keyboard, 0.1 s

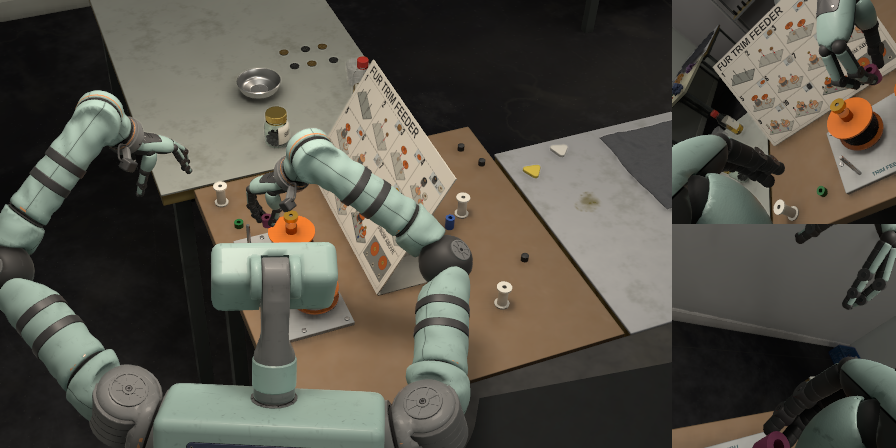R -125 1236 1342, 1 100 -1, -84 1 54, 11, tips 13 27 104, 18 50 105, 3 52 104. L -307 1176 1380, 0 100 -1, -75 0 -66, 81, tips 13 11 103, 18 -89 104, 4 -89 106. Base. Camera 1428, 0 68 73, 100 0 0

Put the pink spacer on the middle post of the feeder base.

R> a3 f16 x11
